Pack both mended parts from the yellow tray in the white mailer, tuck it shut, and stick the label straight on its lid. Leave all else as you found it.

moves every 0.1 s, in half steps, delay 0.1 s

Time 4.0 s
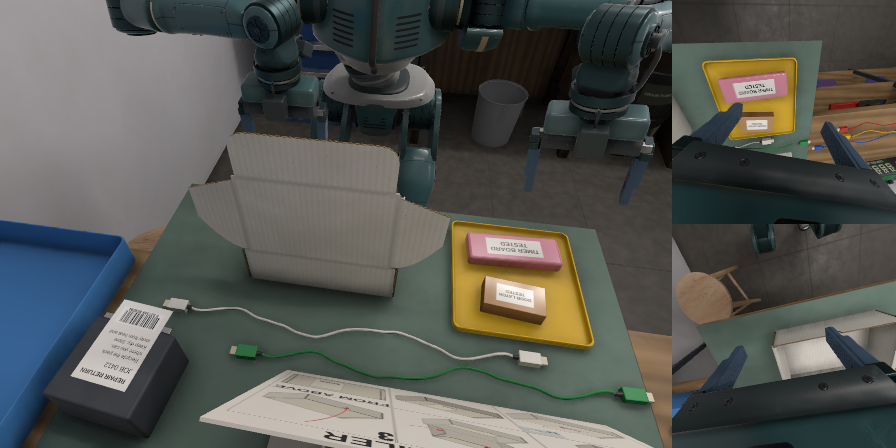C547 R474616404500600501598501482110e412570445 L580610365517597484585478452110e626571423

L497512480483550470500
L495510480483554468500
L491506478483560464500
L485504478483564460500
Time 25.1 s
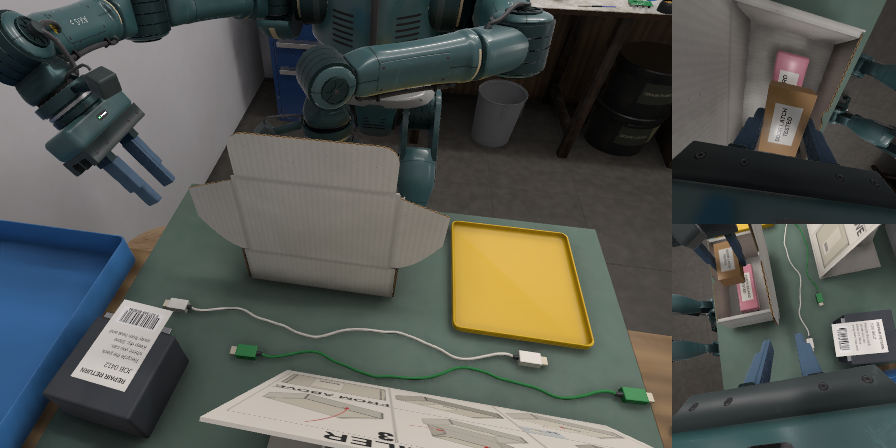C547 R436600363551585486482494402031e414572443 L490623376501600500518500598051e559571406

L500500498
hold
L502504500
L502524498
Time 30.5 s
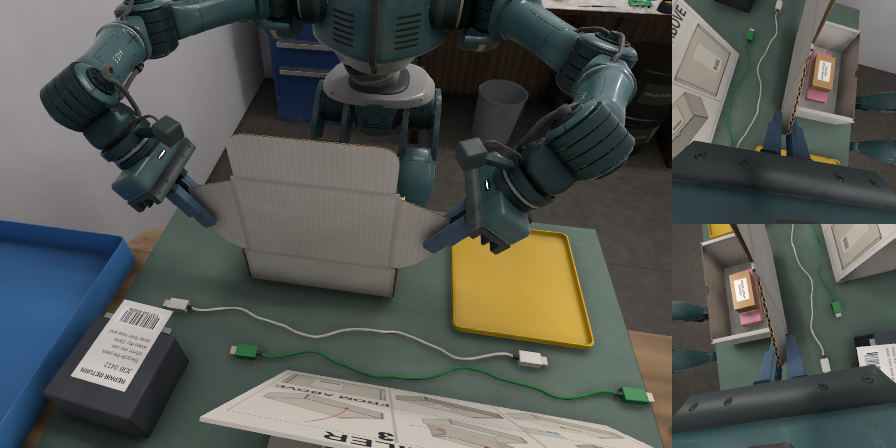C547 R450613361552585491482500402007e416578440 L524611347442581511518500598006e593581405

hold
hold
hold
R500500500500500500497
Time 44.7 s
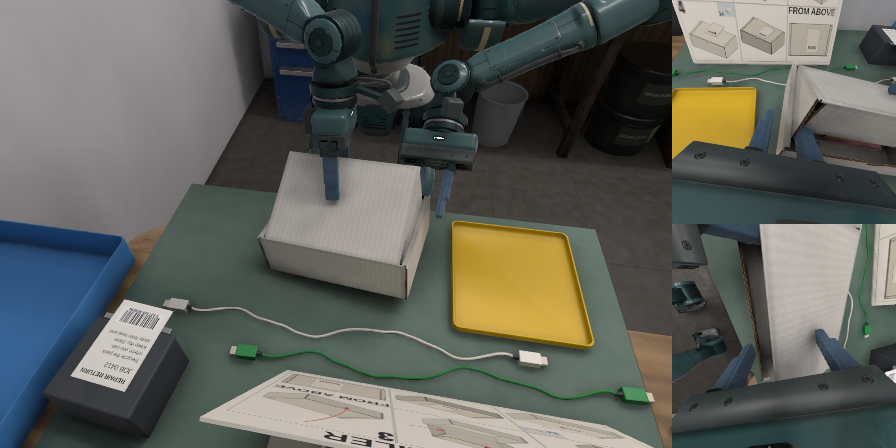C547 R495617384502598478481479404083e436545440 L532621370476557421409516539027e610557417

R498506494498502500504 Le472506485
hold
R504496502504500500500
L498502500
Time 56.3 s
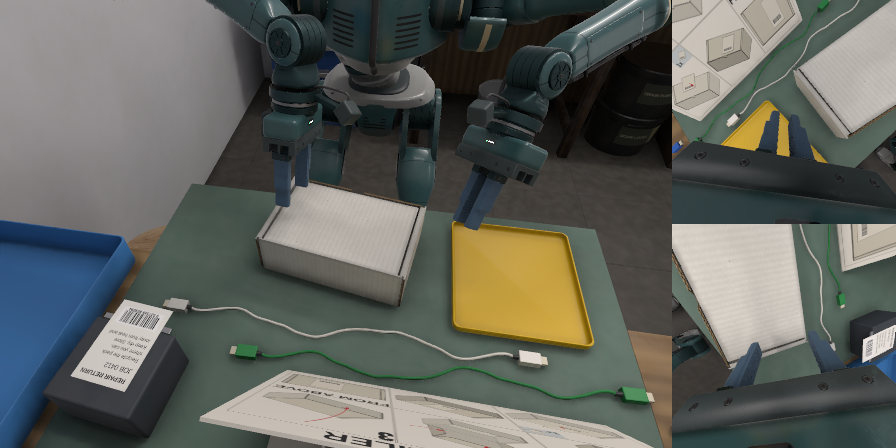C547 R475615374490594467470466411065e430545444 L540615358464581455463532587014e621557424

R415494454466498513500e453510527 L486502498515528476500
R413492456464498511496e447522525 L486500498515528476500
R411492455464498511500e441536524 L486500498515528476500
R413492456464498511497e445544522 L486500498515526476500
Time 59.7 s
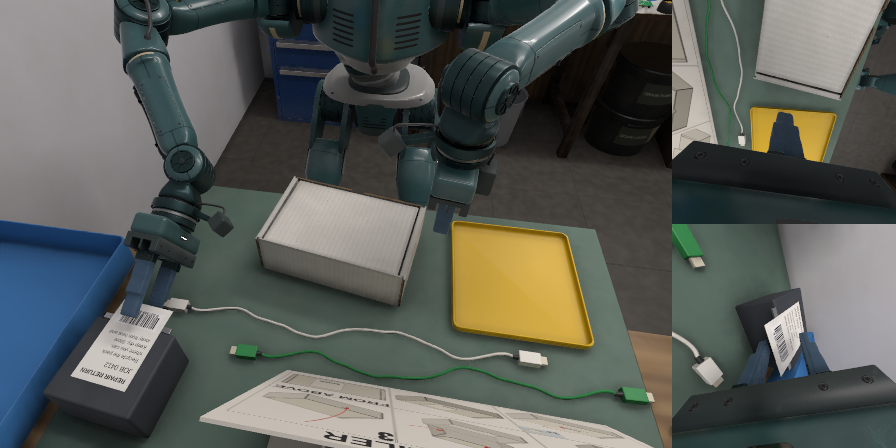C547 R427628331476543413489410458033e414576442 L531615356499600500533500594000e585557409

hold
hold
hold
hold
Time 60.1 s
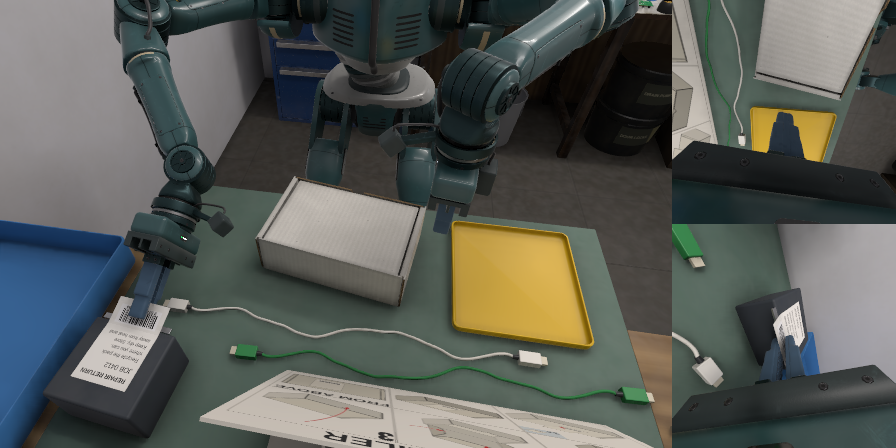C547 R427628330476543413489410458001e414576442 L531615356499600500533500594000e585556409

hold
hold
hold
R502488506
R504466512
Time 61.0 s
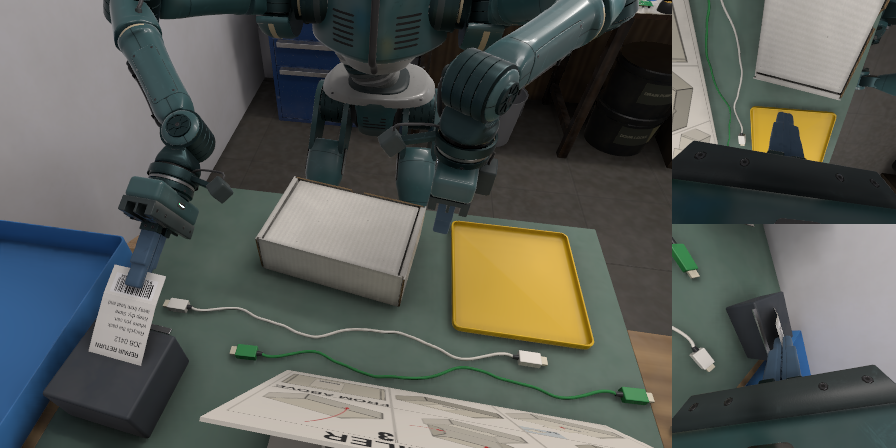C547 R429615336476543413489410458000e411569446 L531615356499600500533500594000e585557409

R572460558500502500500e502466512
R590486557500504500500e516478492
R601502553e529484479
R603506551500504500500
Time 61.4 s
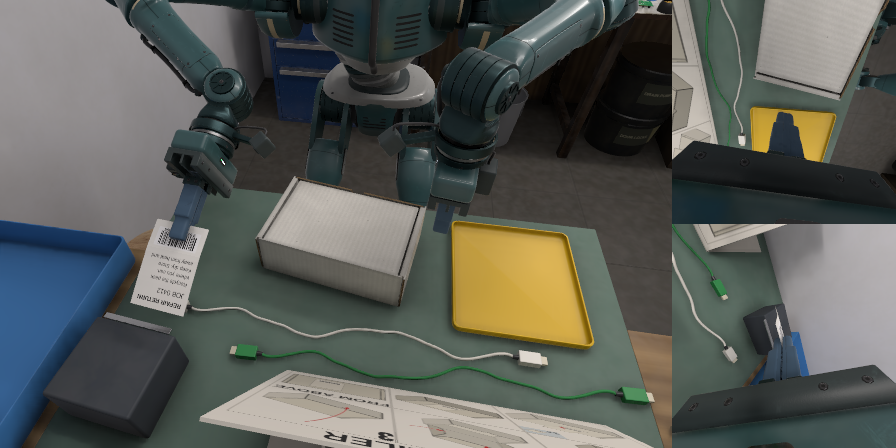C547 R445608348475543414488410458000e411561449 L531615356499600500533500594000e585556409

R601506551
R599506551500504500500
R599506553e557486464
R601506551500502500500
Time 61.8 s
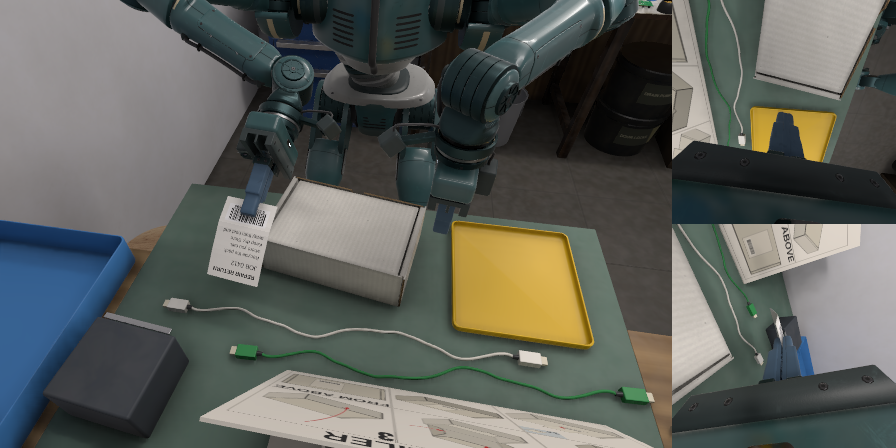C547 R469609361472543414487410459000e423558441 L531615356499600500533500594000e585556409

R601506553502502500500
R599506551502504500500
R591506547
R581504542500502500500
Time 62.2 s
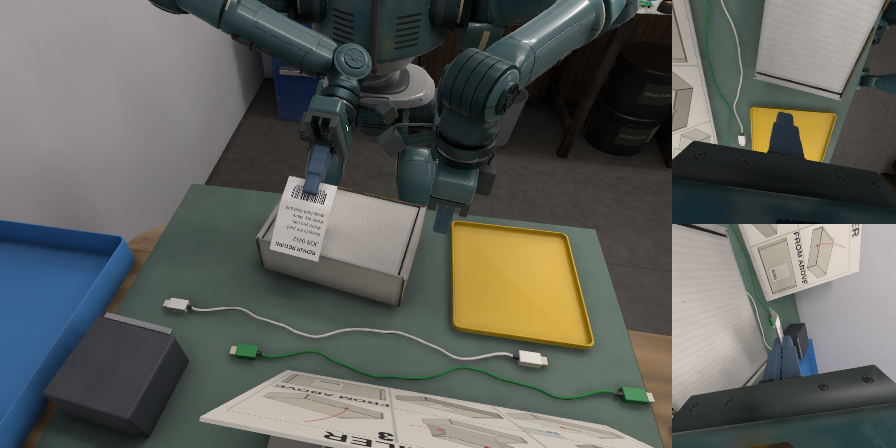C547 R489610371470543415487410459000e438557434 L531615356499600500533500594000e585556409

R557502532
R535502519
R518502507
hold
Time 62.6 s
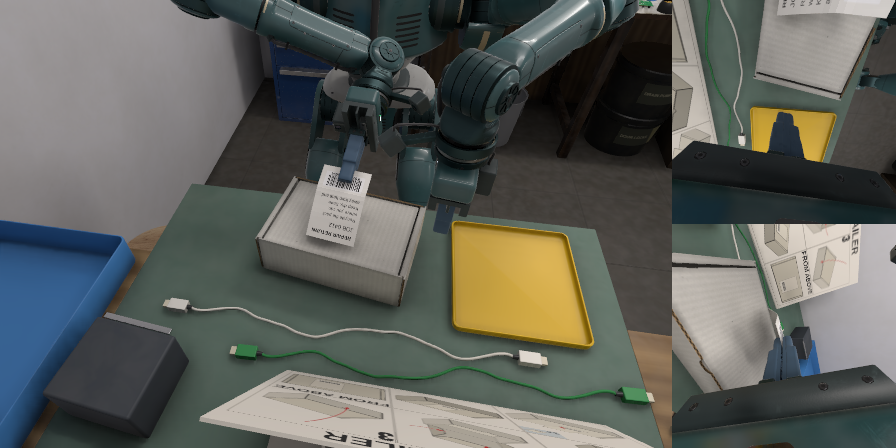C547 R498610376470543415486410459000e445557431 L531615356499600500533500594000e585556409

R500500500
hold
R498502500
R500512498
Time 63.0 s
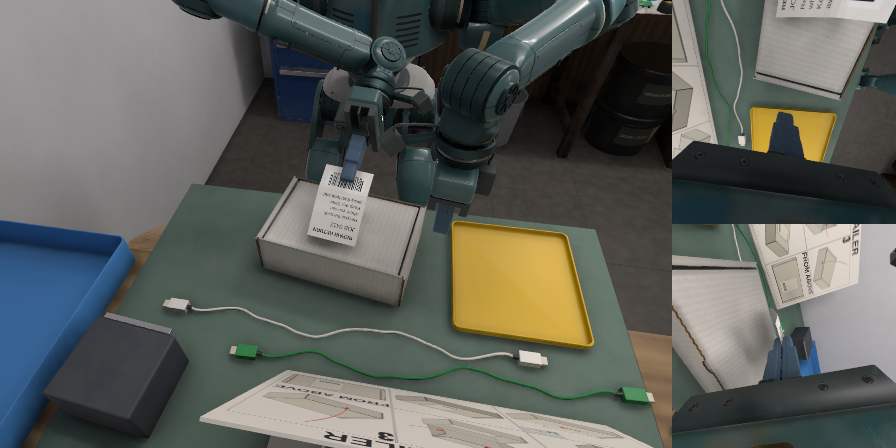C547 R498610376470543415486410459000e446557431 L531615356499600500533500594000e585556409

R504522496500498500500 L496502500
R504522496 L472506505
R502518498 L440510512
R500518506e508504498 L415514520
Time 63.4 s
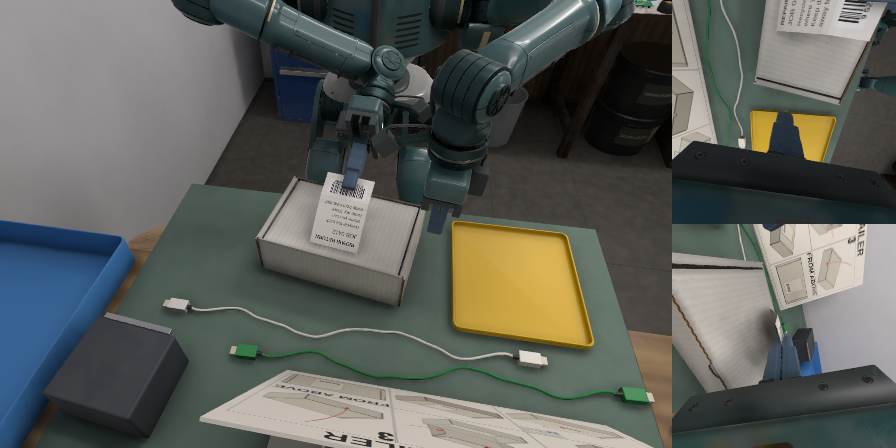C547 R499614376471543415487410459000e447560430 L525616357499600500533500594000e581557408

R504522514 L405518521
R506522516 L401518521
R506522514 L401520521500502500500
R504524510 L411524520
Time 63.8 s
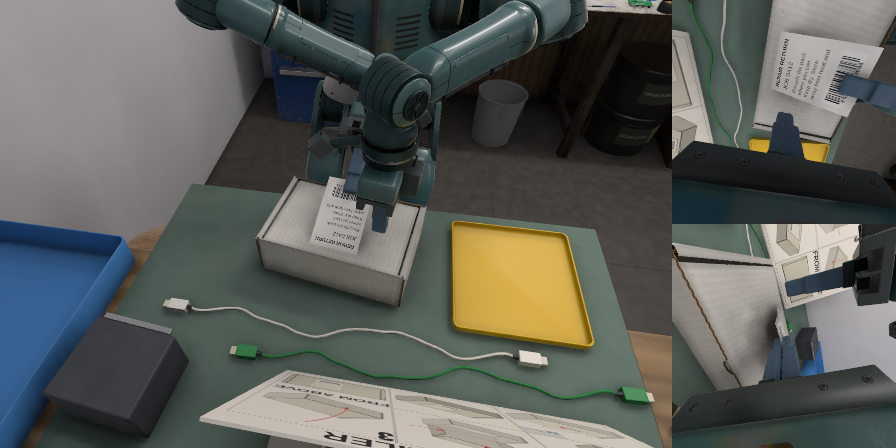C547 R499619378471543415487410459000e449561429 L505620361500600500533500594000e565561408

R504524508 L425530518
R502524506 L454534509
R502522506 L482538503e484514500
L498534500e498508498
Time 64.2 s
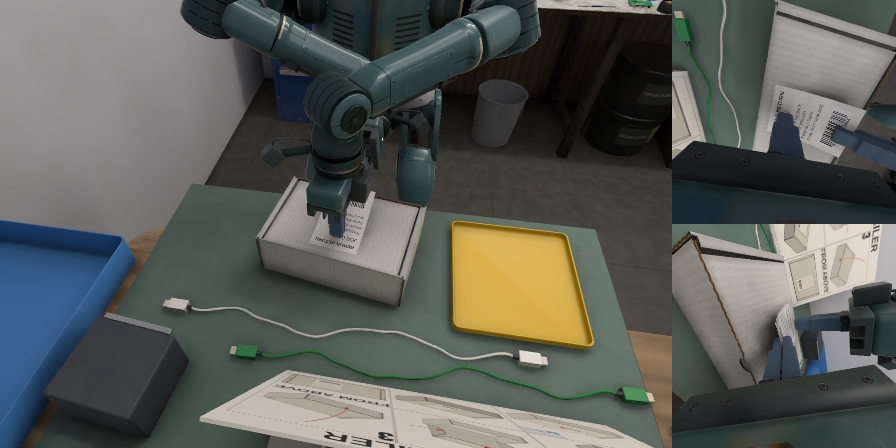C547 R500624380471543415487410459000e450564428 L494627364500600500534500594000e555565409

L500526500
R500500500 L500516500
hold
hold
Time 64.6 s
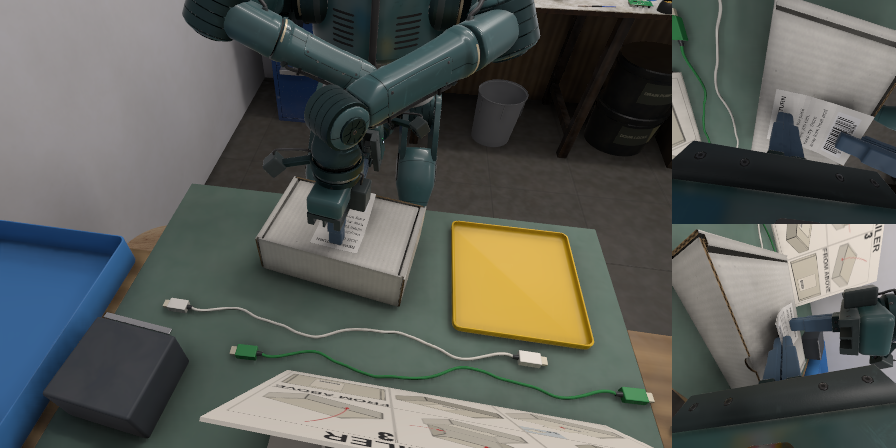C547 R500624380471543415487410459000e450565428 L494629364499600499534501594000e555566409

R500500500500500500513
hold
hold
hold
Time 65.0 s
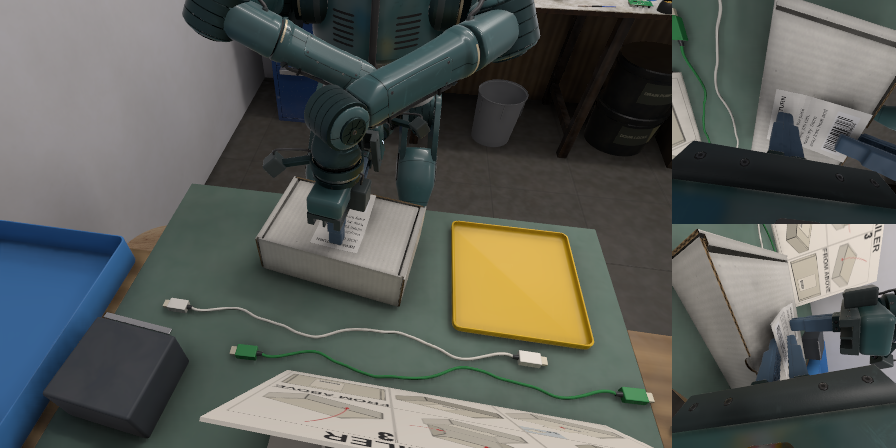C547 R500624380471543414487410459013e450565428 L494629364499600499534501594000e555566409

R502496506
R507490520
R503484534
R491480538e494476508
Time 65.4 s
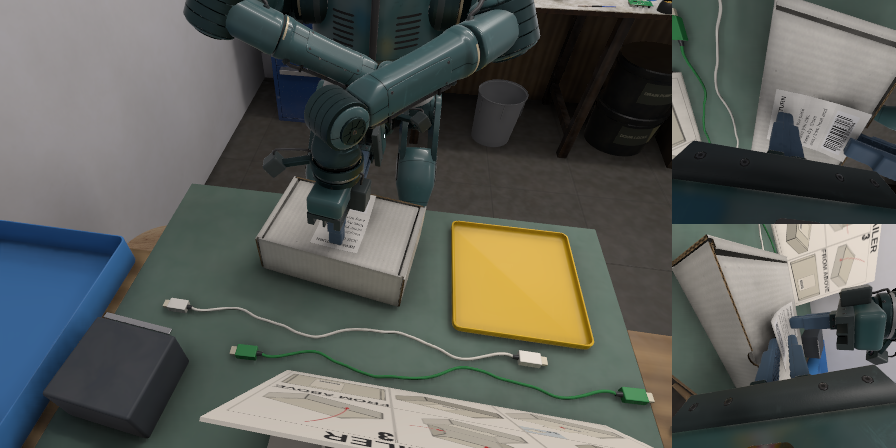C547 R501622384471543414487410459013e451563428 L494629364499600499534501594000e555566409

R463478535502500500510e472466517 L500504500
R429478530e439460530 L500492500
R405478525500502500517 L507484518
R399476521 L519480553
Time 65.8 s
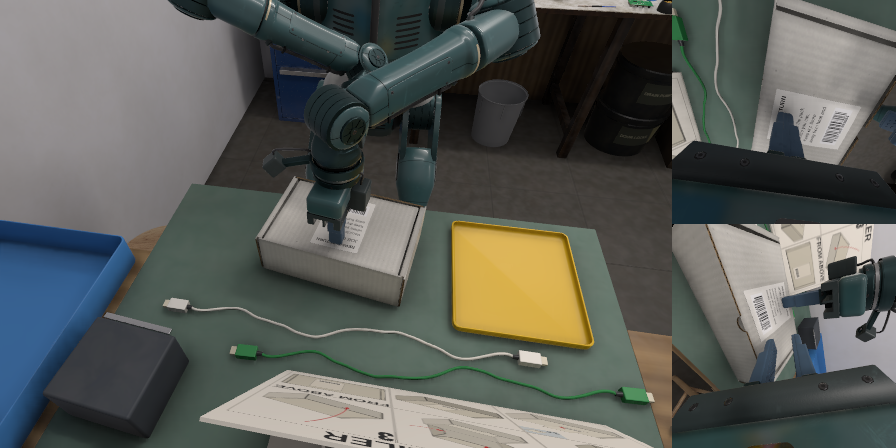C547 R488617391471543415487410459030e439556434 L495628365500600500534500594000e557564409

R398476513500500500509 L522492559
R394476503 L513508534
R394476493500500500509 L502520508
R396476489e407494589 L500524500
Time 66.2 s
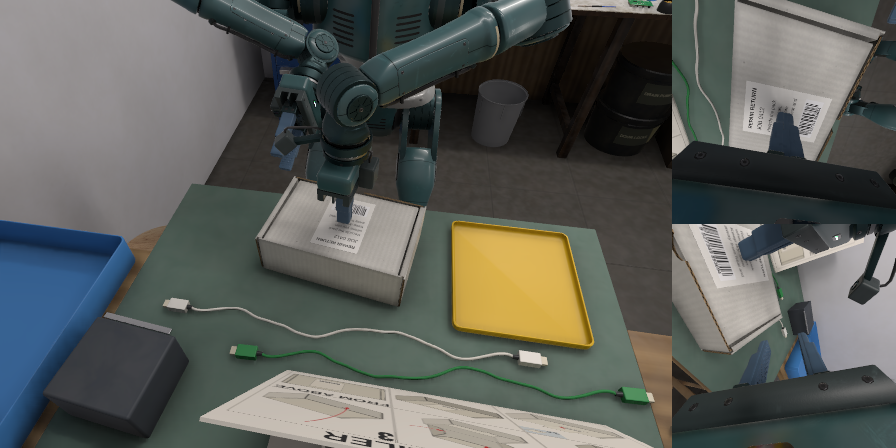C547 R466612392471544415486410459048e416553449 L498628373499600500534501594000e564560408

R398476489500502502508e415498594 L500518498
R400478489e423516594 L500512500
R412482488500500500504e430538586 L500504500
R436486490e450544563 L500492500
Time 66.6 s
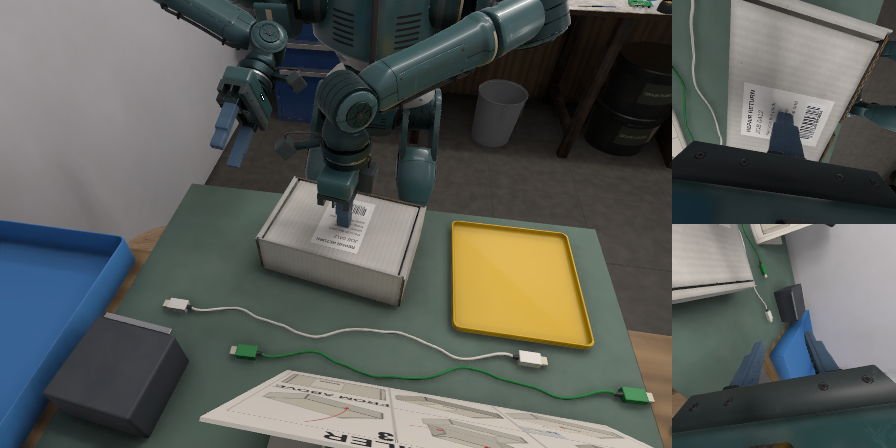C547 R446608390471543415486410459060e399556468 L498629373499600499534501594000e564561408

R462492495e469536537 L507484518
R484494498 L519482551
L522492559
L513508534
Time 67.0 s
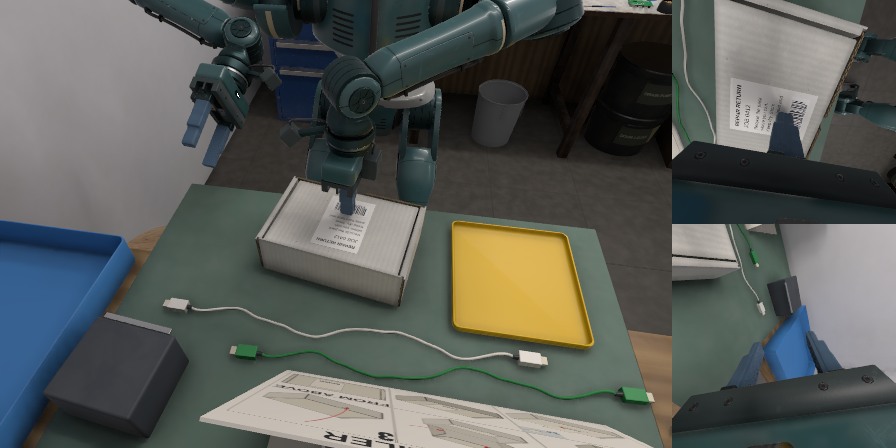C547 R441606389471544415486410459060e395561473 L500627380499600500534501594000e567558409

L502520508
L500524500
L500518498
hold
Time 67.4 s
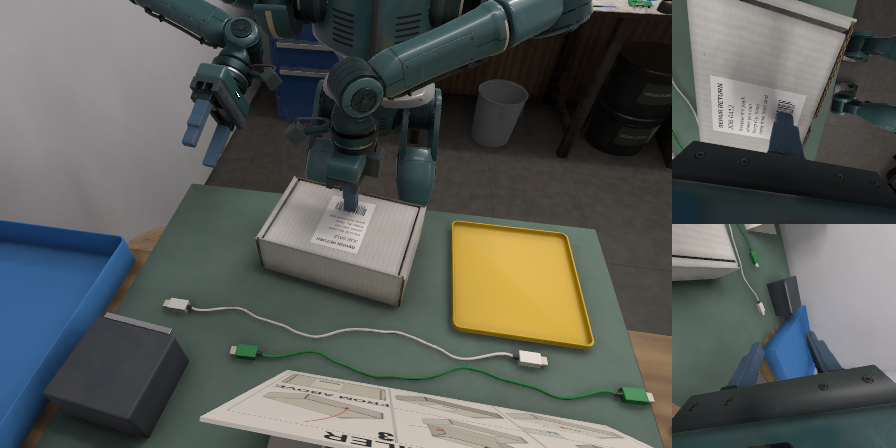C547 R441606389471543415486410459060e395561473 L501629382499600499534501594000e570557408

hold
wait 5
R498502496
hold
hold
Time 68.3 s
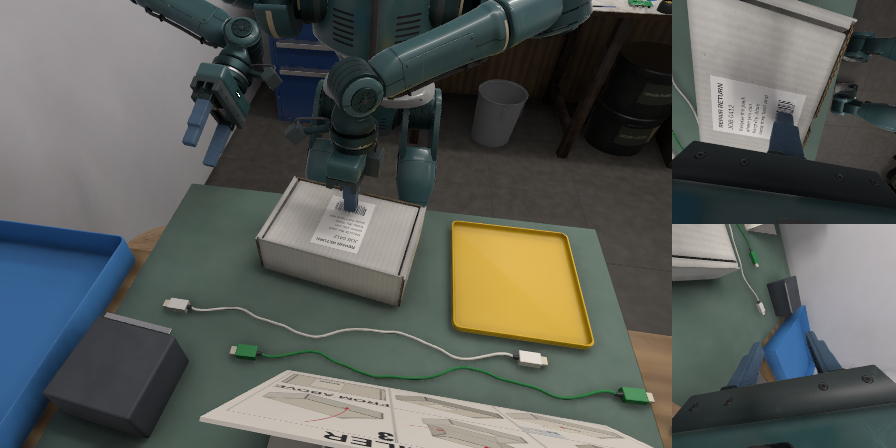C547 R441606389471543415486410459060e395561473 L501629382499600500534501594000e570557408

hold
L502480498
L510450496500500500513
L534434487e534466513
L565444480500500500528e554470512
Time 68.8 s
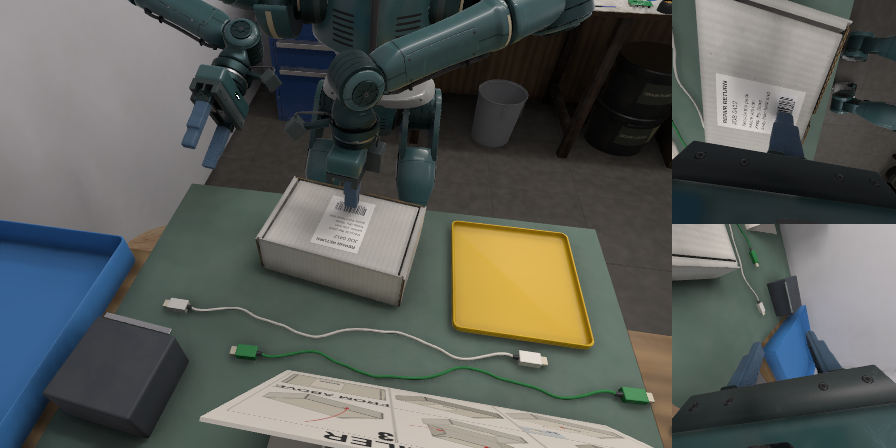C547 R441607389471544415486410459060e395561473 L502623381499600500534501594004e573553410

L583460472e568480510
L589470469502500500525
L591474469
L593476469500500500519
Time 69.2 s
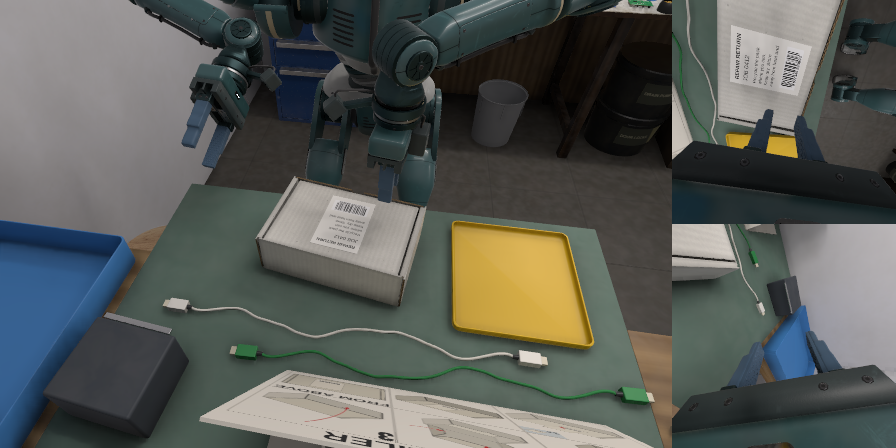C547 R441607389471543415486410459060e395561473 L517615376499600500534500594035e584551411

L589478471
L581480472500500498509
L561484478
L540490485
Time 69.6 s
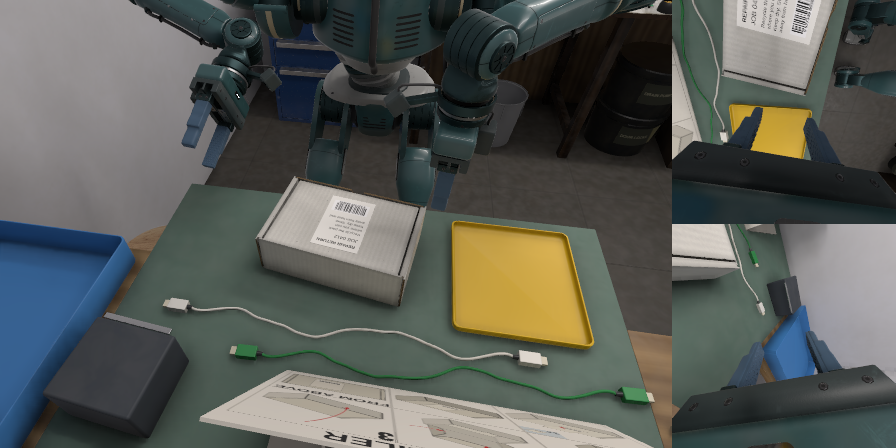C547 R441607389471543415486410459060e395561473 L536610370499600500534500594060e597551414

L520494493500500500500e510494506
hold
hold
hold
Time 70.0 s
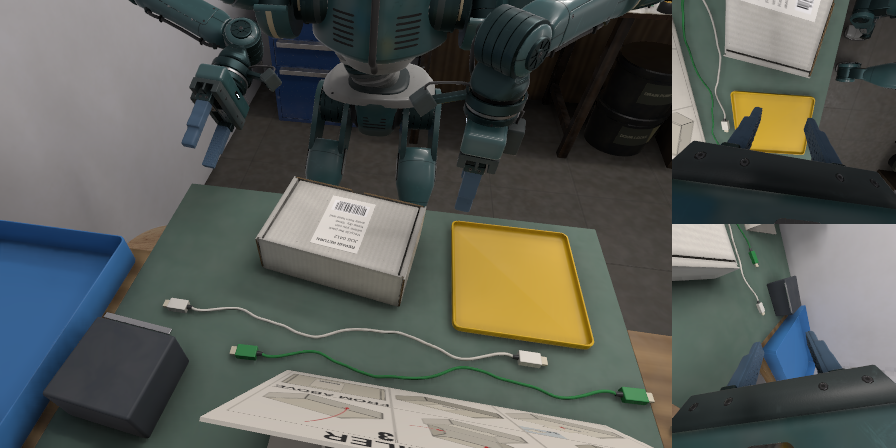C547 R441607389471543415486410459060e395561473 L541609368499600500534500594060e600551416

hold
hold
hold
hold
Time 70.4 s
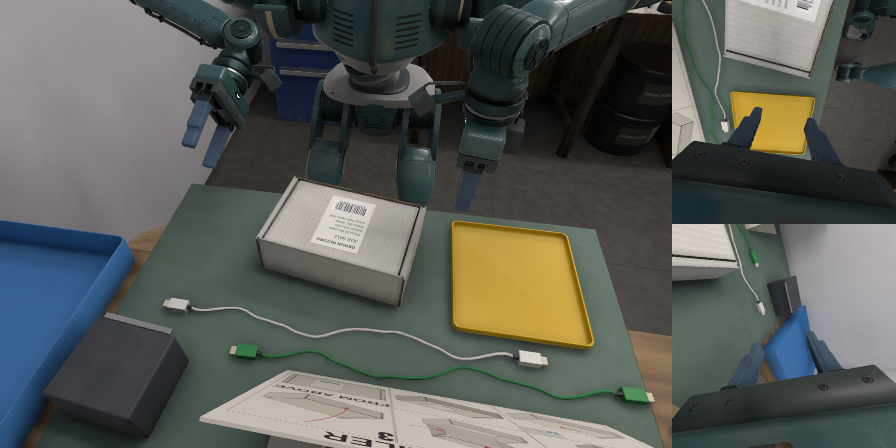C547 R441607389471543415486410459060e395561473 L541609368499600500534500594060e600551415

hold
hold
hold
hold
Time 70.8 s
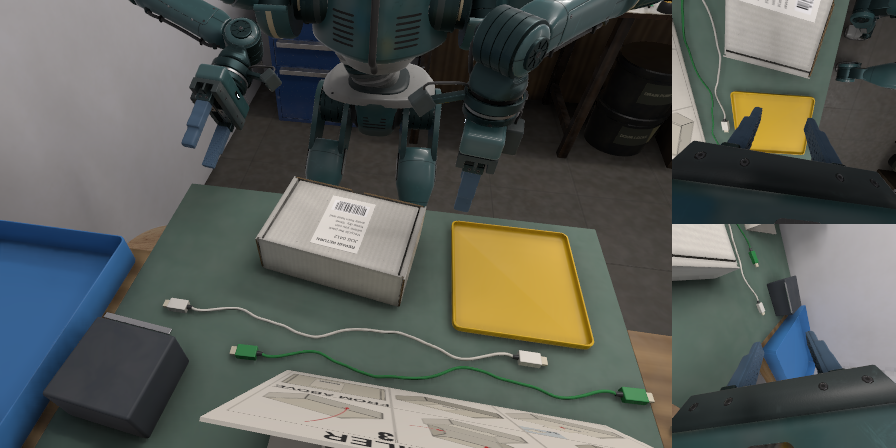C547 R441607389471543415486410459060e395561473 L541609368499600500534500594060e600551415

done
